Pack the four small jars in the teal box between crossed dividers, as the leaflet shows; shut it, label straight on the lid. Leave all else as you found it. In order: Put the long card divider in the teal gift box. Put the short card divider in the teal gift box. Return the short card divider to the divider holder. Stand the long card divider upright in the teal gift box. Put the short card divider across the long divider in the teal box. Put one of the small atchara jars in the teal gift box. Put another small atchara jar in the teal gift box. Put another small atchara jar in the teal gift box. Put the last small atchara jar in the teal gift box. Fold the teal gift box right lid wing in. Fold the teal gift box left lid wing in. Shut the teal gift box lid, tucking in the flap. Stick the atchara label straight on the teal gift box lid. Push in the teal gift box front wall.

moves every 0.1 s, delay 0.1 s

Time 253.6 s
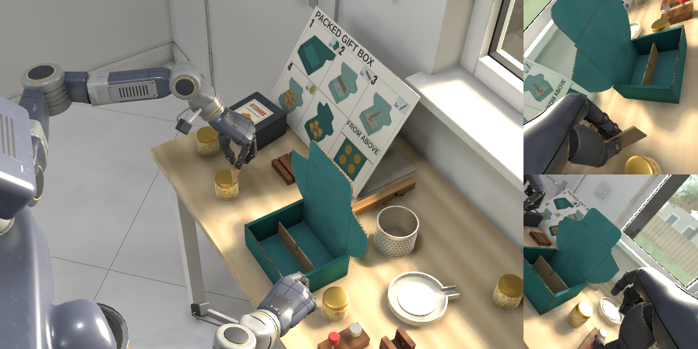C547 R511780425528589537551454573045t513505621i515588622m506544574r490540567l479539560e477716315 L484792526500600500405500533000t515462625i524449626m507448625r490458558l478459552e385746539

L519500464500518500500e533502496
L519500464500518500500e533501495
L519500465500518500500
L519500465500518500500t502492497i499505498r500499499
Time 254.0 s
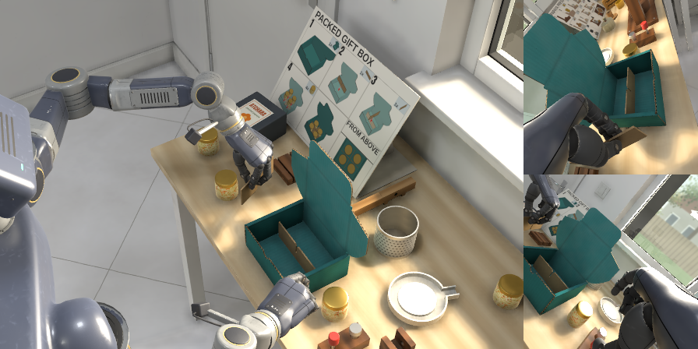C547 R511780425528589537551454573045t513505621i515588622m506544574r490540567l479539560e477717315 L493792511500600500418500557000t515462625i524449626m507448625r490458558l478459552e399746537

L519500464499518500500
L520501463500517500500e538501485
L522503462500517499500e540499482
L525508461500516499500e542502477
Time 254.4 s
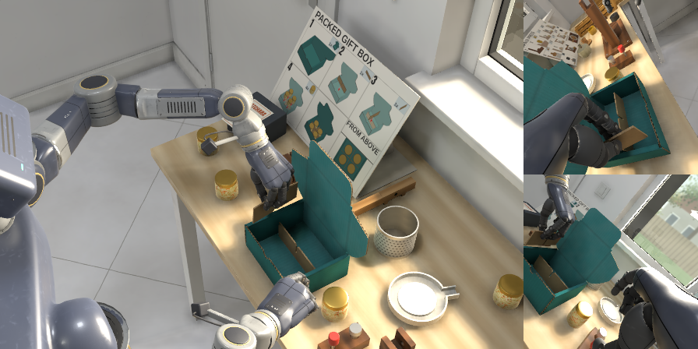C547 R511780425528589537551454573045t513505621i515588622m506544574r490540567l479539560e477717315 L502793495499600500436500577000t516462624i524449626m507448625r490457557l478459552e415747530

L525511463500513500500e539505474
L515508476500507500500e523503483
L504502492
hold
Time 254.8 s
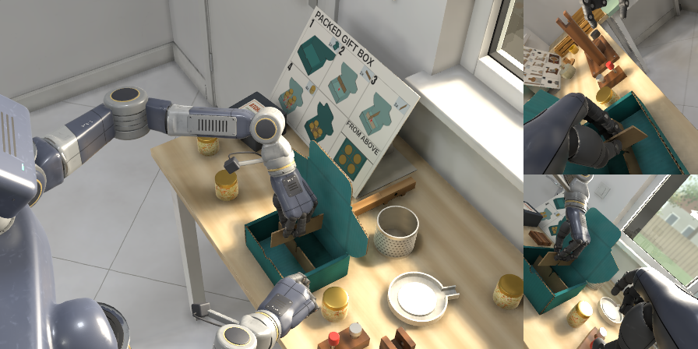C547 R512780425528589537551454573045t513505621i515588622m506544574r490540567l479539560e477717315 L511797482499600500449500586000t516462624i524449626m507448625r490457557l478459552e426748523

hold
hold
hold
hold
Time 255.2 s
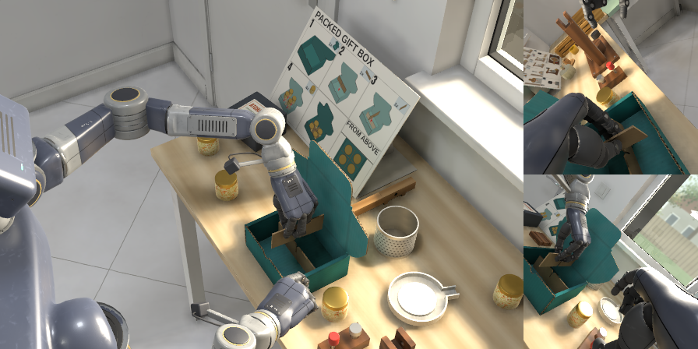C547 R511780425528589537551454573045t513505621i515588622m506544574r490540567l479539560e477717315 L511797483500600500449500586000t516462624i524449626m507448625r490457557l478459552e426748523

L498500501
hold
hold
hold
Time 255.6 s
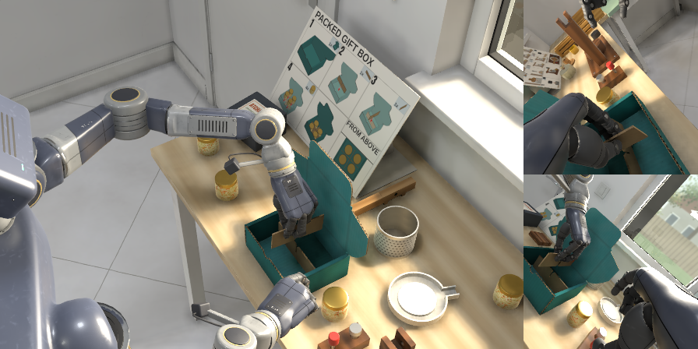C547 R511780425528589537551454573045t513505621i515588622m506544574r490540567l479539560e477717315 L511797483500600500449500586000t516462624i524449626m507448625r490457557l478459552e426748524

L499502500499499499500
L498506499498497498500
L497508499498497497500
L498508499498497497500i499504499
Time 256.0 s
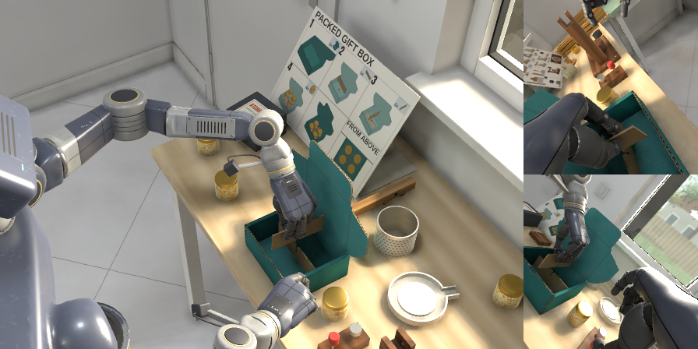C547 R512780425528589537551454573045t513505621i515588622m506544574r490540567l479539560e477717315 L511798482501600498447502585000t516462624i524449626m507448625r490457557l478459552e424750524

L499508500
L499509500
L499510500
L499510500
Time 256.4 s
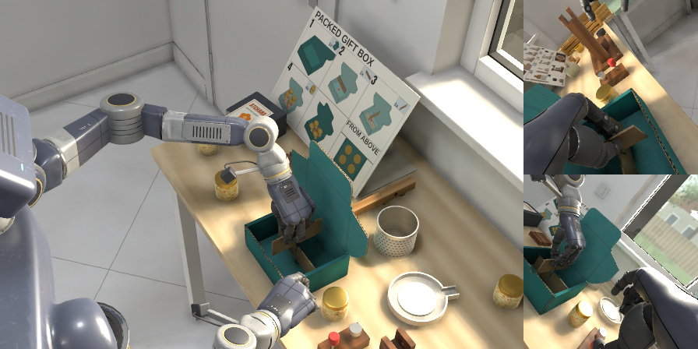C547 R511780425528589537551454573045t513505621i515588622m506544574r490540567l479539560e477717315 L511802482504600497445505583000t516462624i525449626m507448625r490457557l478459552e422753525

L499512500
L498516500
L498518500
L499518500e501507497
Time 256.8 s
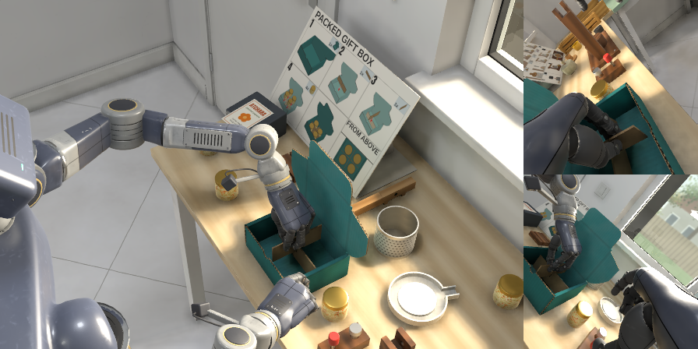C547 R511780425528589537551454573045t513505621i515588622m506544574r490540567l479539560e477717315 L511808482504600497445505584000t516462624i525449626m507448625r490457557l478459552e422757524

L499515500
L499511500t501494498i499503499m499503499
L499505500t500498500i500501500m500501500
Lt500501500i500499500m500499500
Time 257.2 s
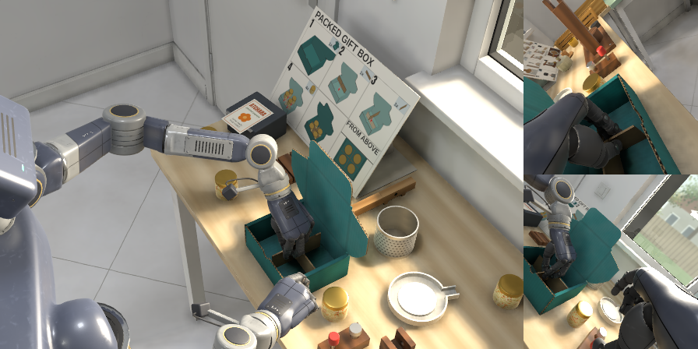C547 R511780425528589537551454573045t513505621i515588622m506544574r490540567l479539560e477716315 L511815482503600497445505584000t516462624i525449626m507448625r490457557l478459552e422760523

L498500500t500502500i500497501m500498500
Lt500503499i500496500m500496499
Lt500504500i500495500m500495500
Lt500506500i500489500m500492500r500500502l500500502
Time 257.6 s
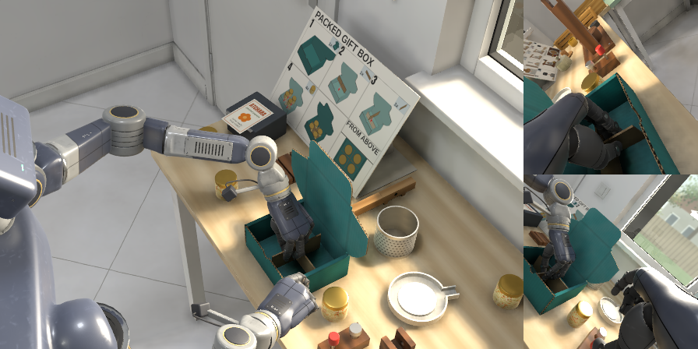C547 R511780425528589537551454573045t513505621i515588622m506544574r490540567l479539560e477717315 L511815482504600497445505584005t515465624i525447627m507445625r490457557l478459552e422760523

Lt500503500i499491500r501503504l500500503
Lt500501500i500491499l500501503
Li499497498r500501503l500501502
Li500499499r500500502l501502504
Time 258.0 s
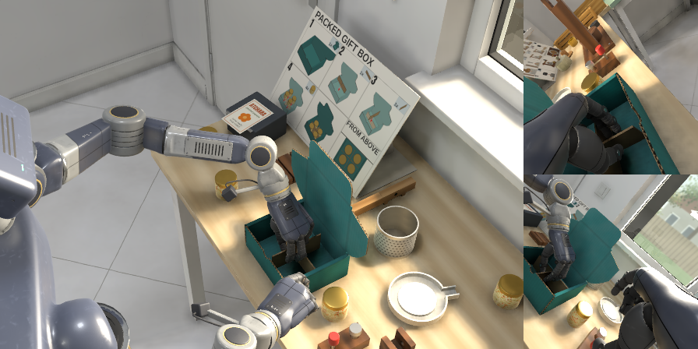C547 R511780425528589537551454573045t513505621i515588622m506544574r490540567l479539560e477716315 L511815482504600497445505584016t515469624i524438626m507438625r491460561l478459555e422760523

Lr500500502
Lr500500502
Lr500500502l500500502
Lr500500502
Rt501500500 Lr500500502
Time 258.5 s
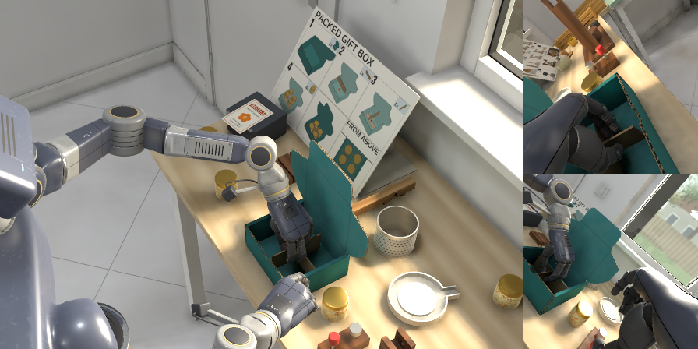C547 R511780425528589537551454573045t514505621i515588622m506544574r490540567l479539560e477716315 L511815482504600497445505584016t515469624i524437625m507438625r490460565l479461559e422760523

Rt502498501i500503501
Rt502492502i500509502
Rt501488502i500514502
Rt503485501i500513501
Rt501490500i500508500
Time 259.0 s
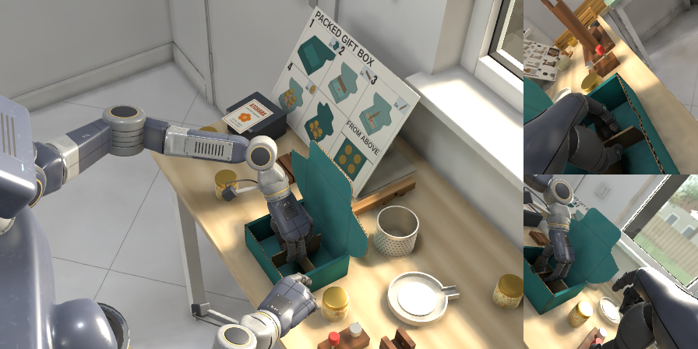C547 R511780425528589537551454573065t516493624i515602624m506544574r490540567l479539560e477716315 L511815482504600497445505584016t515469624i524437625m507438625r490460566l479461560e422760523

Rt499494499i500503499
hold
hold
hold
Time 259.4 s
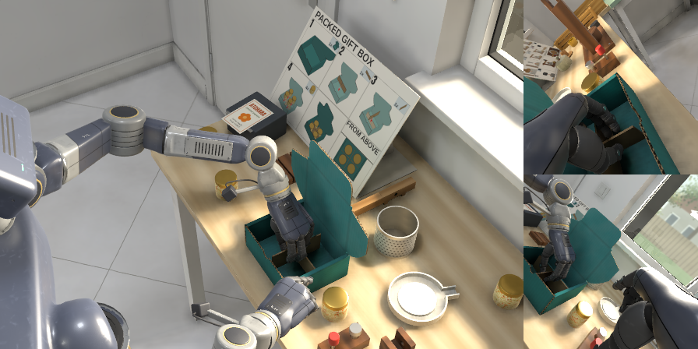C547 R511780425528589537551454573070t515488623i515601625m506544574r490540567l479539560e477716315 L511815482504600497445505584016t515469624i524437625m507438625r490460566l479461560e422760523

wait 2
Re501506499
Re500515496
Re499519495
Re498522494
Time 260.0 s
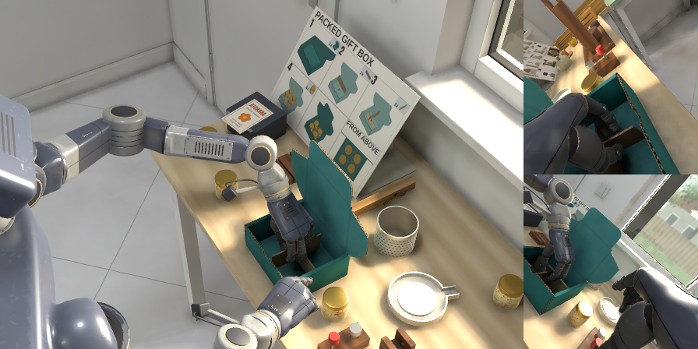C547 R511780425528589537551454573070t515487623i515601625m506544574r490540567l479539560e476722313 L511815482504600497445505584016t515469624i524437625m507438625r490460566l479461560e422760522

Re497524494
R503502505497501500500t500510501i500496500e509517503 L499491500
R511510515491502499500i500496500 L499473500
R517515524485502498500t500509501 L496462506501497499500
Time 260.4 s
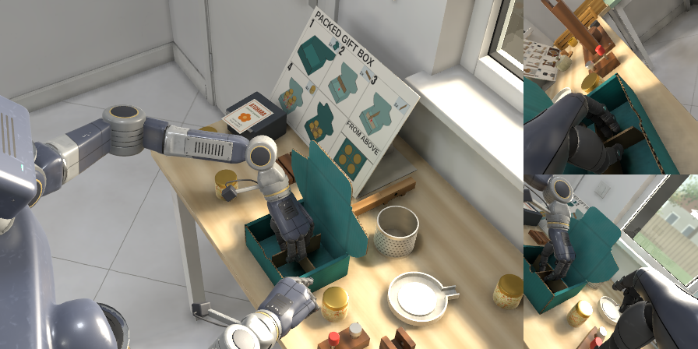C547 R512780426528589535552455573068t515489623i515600626m506544574r490540567l479539560e477728312 L511814482504600497445505584016t515469624i524437625m507438625r490460566l479461560e422759523

R519517526483502498500t500506501i500502499 L489466519503492498500e482480518
R519516526483503498500i500504498e540485554 L482474529505488497500e470480522
R519515526484503498500t500503500i500505498e534497552 L476482535507486496500e464485522
R518516525484502498500t500502500i500507498m500500499r500500499l500500499e528503552 L475486537507485495500e461488519
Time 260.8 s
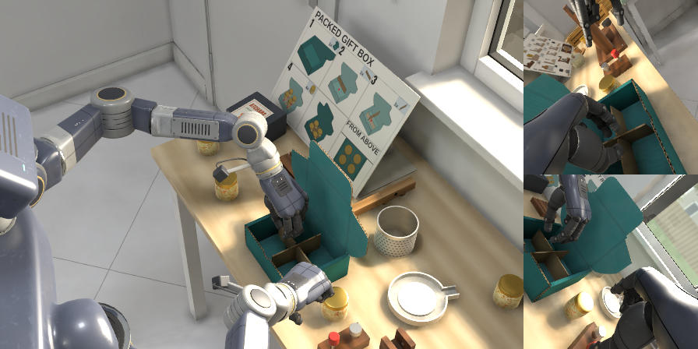C547 R521788435531594512553472580054t515500625i515593627m506544574r490540567l479539560e496722333 L507800489507600502437503577016t515469624i524437625m507438625r490460566l479461560e414751530

R519517525484502498500m500500501l500501500 L476488537507484495500e461487516
R520517525484503498500i500504498l500501500 L477488538508484495500
R520517525484503498500i500502499m500500501l500500501 L476489538508484496500
R515513520487502498500i500502499 L480491530506487496500
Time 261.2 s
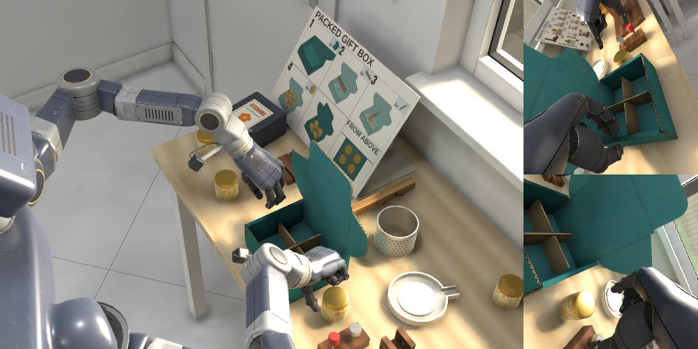C547 R530796446533593488556491582053t515502625i515595627m506543574r490540566l479539559e506722356 L497794506512598515420500560016t515469624i524437625m507438625r490460566l479461560e397745537

R506506510 L490495514503493498500
R501501501499500499500i500504498
Rt500501500i500507498 L500499498
R500499498500500500500m500500498r500500499l501500499
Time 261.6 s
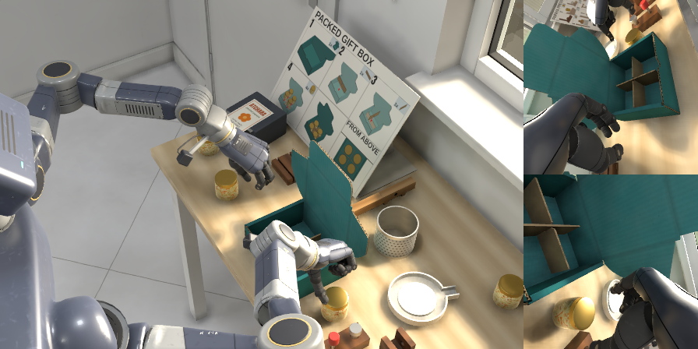C547 R534799451535591476558500582052t515502625i516593627m506543575r490540566l478539560e508723368 L492792515513597522413500550016t515469624i524437625m507438625r490460566l479461560e389743539

Rt500499500i500504498m500500499r500500501l501500500
Rt500499500m501500500
Rm500500501r500500501 L499499499
Ri499504498
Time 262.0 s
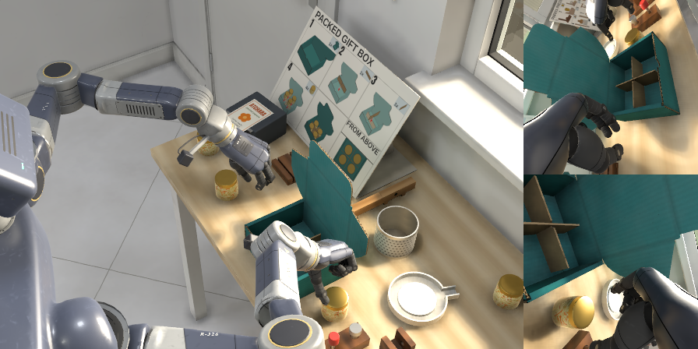C547 R534799451535591476558500582052t515501625i516593627m507543574r490540566l479539560e508723368 L492792515513597522413500550016t515469624i524437625m507438625r490460566l479461560e389743539

L499498498
hold
Rt500501500i500507498m500500499r500500499l500500499
Rm500500498r500500498l500500498
hold
Rt500501500i500505499m500500498r500500498
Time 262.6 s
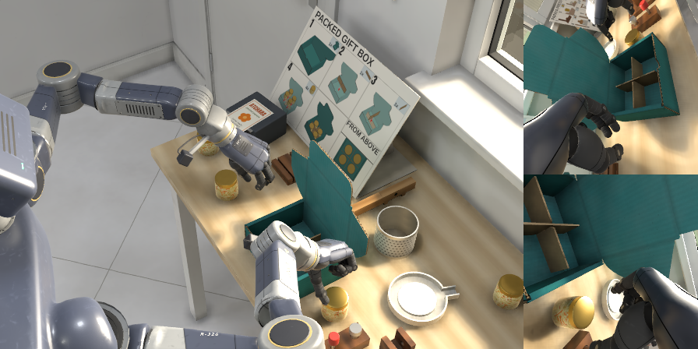C547 R534799451535591476557500582052t515502625i515595627m506544573r490540565l479539559e508723368 L492792515513597522413500550016t515469624i524437625m507438625r490460566l479461560e389743539

Ri500504499 Lt500501501i500498501m500501500
Rl500500499 Lt499510502i499487502m499507494
Rt500501500 Lt499526502i496472502m498518476
Lt500536500i494464499m499519459
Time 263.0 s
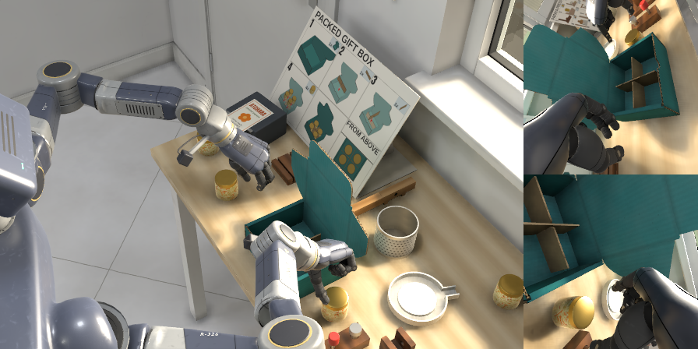C547 R534799451535591476557500582053t515503625i515598626m506544571r490540564l479539557e508723368 L492792515513597522413500550028t515478626i523425628m506446617r490460566l479461560e389743539

Lt501534497i495470496m500510458
Li497483496m500500476
Li496494498m501500491
Lm501500496
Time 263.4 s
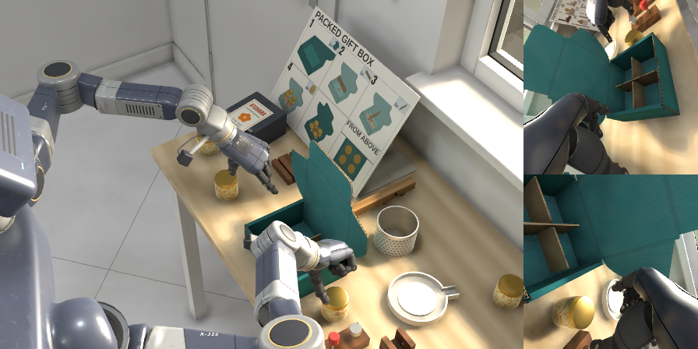C547 R534799451535591476558500582053t515503625i515598626m506544571r490540564l478539557e508723368 L492792515513597522413500550069t515510624i518397625m505456578r490460566l479461560e389743539

hold
Rt500498500i500500499m500500503r500500502l500500502
Ri500499500
Rr500500502
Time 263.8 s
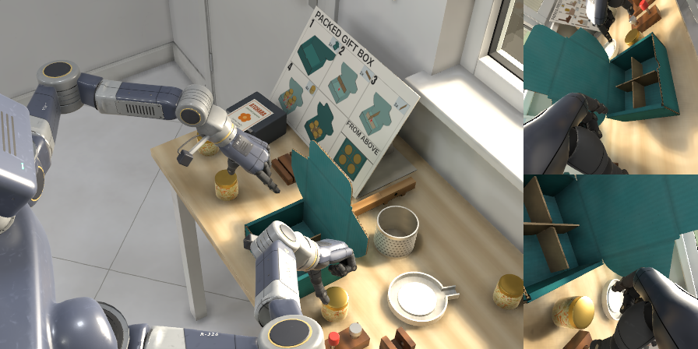C547 R534799451535591476558500582052t515502625i515595627m506543574r490540565l478539559e508723368 L492792515513597522413500550071t516512623i515395624m506457574r490460566l479461560e389743539

Ri500502499
hold
Ri500504498
Rt500501500i500506498
Rm500500498r500500499l501500499
Rr500500498
Rt500501500m500500498l501500498
Rm500500499
Rt500501500m500500499r500501499
R499505500t500504500i500502499m500500502r500500502l500500502
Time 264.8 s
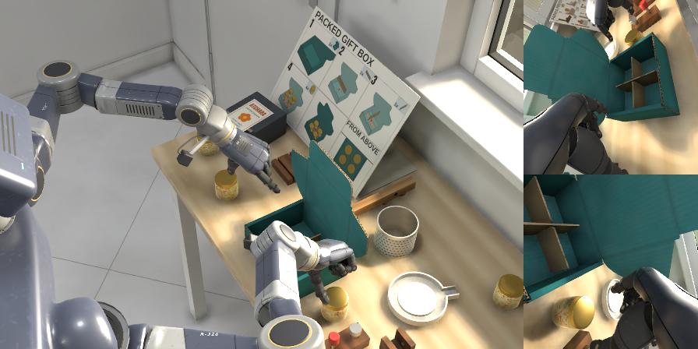C547 R534799451535591476557500582052t515503625i515595627m506544572r490540564l479539557e508723368 L492792515513597522413500550071t516512623i515395624m506457574r490460566l479461560e389743539

R500520500i500496499e502511506
R500530500t500504500 Le502497500
R500530499i500497498
R499522499t500499500i500498499
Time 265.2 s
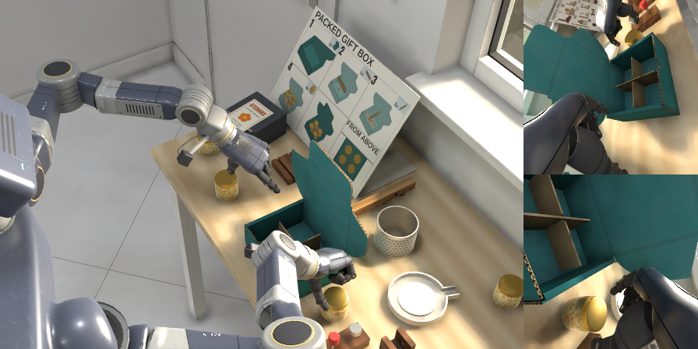C547 R534809451534591475558500582045t515507625i515590626m506544574r490540566l479539559e508727370 L492792515513597522413500550071t516512623i515395624m506457574r490460566l479461560e389743539

R499511499t500506500i500499500m500500499
Rt500501500i500499500m500500501
Rt500502500i500497500m501500500
Rt500506500i500491500m500500498r500501498l500500498
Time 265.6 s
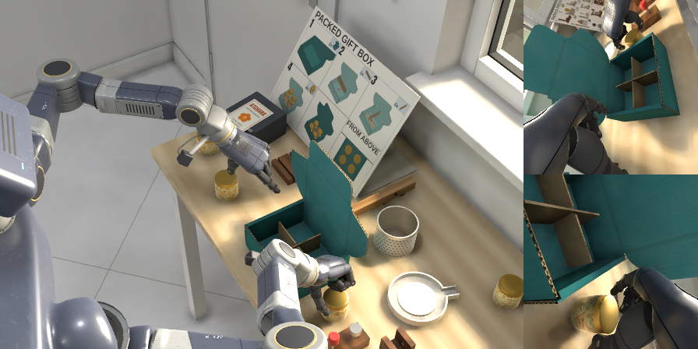C547 R534813451535591476557500582042t515509625i515589626m506544574r490540566l479539559e509731371 L492792515513597522413500550071t516512623i515395624m506457574r490460566l479461560e389742539

Rt500503500i500496500m499500500r500500501l500500501
Rt500503500i500496500m500500501r500500501l500500501
Rt500502500i500496500r500500501l500500501
hold
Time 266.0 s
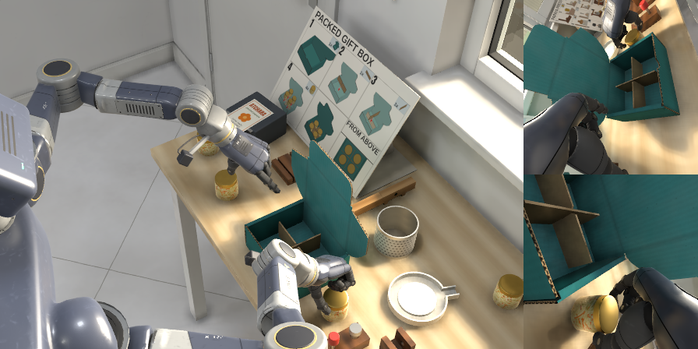C547 R534813451535591476557500582035t515513625i515583626m506544574r490540566l479539560e509731371 L492792515513597522413500550071t516512623i515395624m506457574r490460566l479461560e389742539

Rt500503500i500496500
Rt500499500i500500499
Rt500506499i500493499m500500499r500500499l501500499
Rt501513498i501487498m500500497r500500497l501500497
Rt501517497i501482497
Ri502483498m500500497r500500497
Rt501518497i502481497m500500497r500500497l501500497
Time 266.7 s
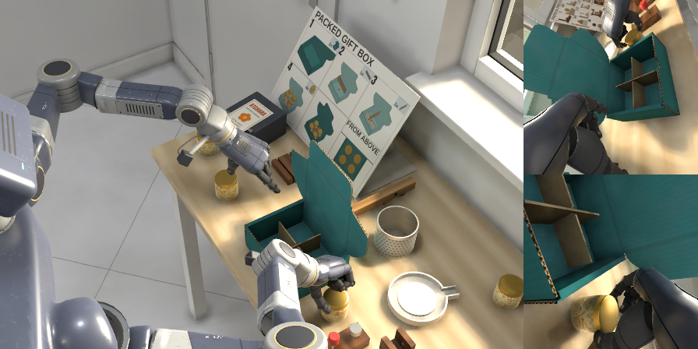C547 R534813451535591476557500582031t515515624i515579625m507544572r490540564l479539557e509731371 L492792515513597522413500550071t516512623i515395624m506457574r490460566l479461560e389742539

Rm500500497
Rm500500497r500500497
Rm500500497r500500497l500500498
hold
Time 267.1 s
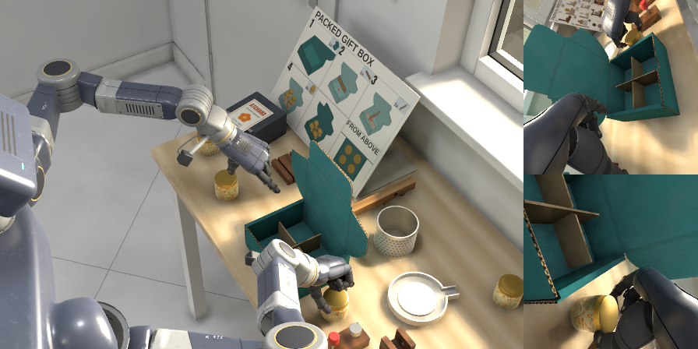C547 R535813451535591476558500582031t515515624i515578625m507544568r490540560l479539554e509731371 L492792515513597522413500550071t516512623i515395624m506457574r490460566l479461560e389742539

R499486500m500500497r500501497l500501498
R499467500
R499455500m500500497l500501499e496470495
R498454500500499500500e495470494
